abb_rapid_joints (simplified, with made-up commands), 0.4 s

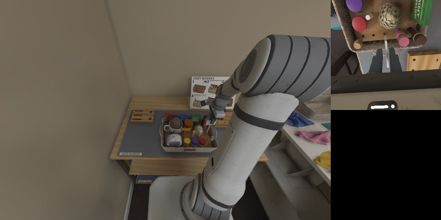R joints 23 13 122 0 45 -110, 445 -161 208, 0 -1 -100, 100 -4 0, 13. Torso joints 553. Base. Camera 6 147 748, 71 -2 -70, -3 -100 0
MoveAbsJ [22.5,12.9,121.8,-0.4,45.0,-109.9], v10, fine, tool0;
g_MoveTo 13.2;
Set_torso [553.0];
Set_base [0.0,0.0,0.0];

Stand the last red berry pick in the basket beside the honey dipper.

MoveAbsJ [24.7,12.7,115.7,0.1,51.7,-105.3], v150, fine, tool0;
g_MoveTo 53.2;
